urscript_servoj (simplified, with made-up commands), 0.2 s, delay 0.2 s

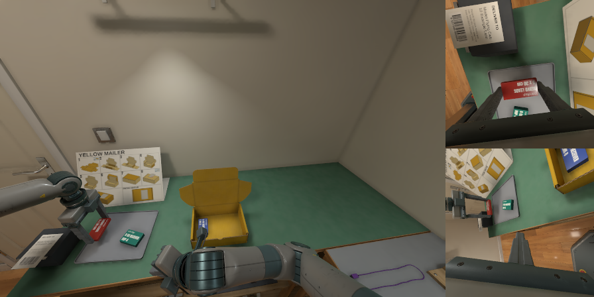R joints 40 6 -78 133 -156 86 -57, 349 206 121, 25 67 -69, -25 -65 -72, 0. L joints 82 74 -99 101 -96 74 -58, 520 521 69, 0 0 -100, 100 6 0, 93. Torso joints 796. Base. Camera 144 2 685, 86 -2 -52, -2 -100 0
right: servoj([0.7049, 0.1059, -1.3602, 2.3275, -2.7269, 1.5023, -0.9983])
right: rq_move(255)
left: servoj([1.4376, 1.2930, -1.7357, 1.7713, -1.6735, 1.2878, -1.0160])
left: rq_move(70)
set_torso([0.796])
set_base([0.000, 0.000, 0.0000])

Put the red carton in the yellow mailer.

left: servoj([1.4706, 1.1349, -1.7406, 1.9596, -1.7123, 1.3501, -0.6694])
left: rq_move(89)
set_base([0.000, 0.000, 0.0002])
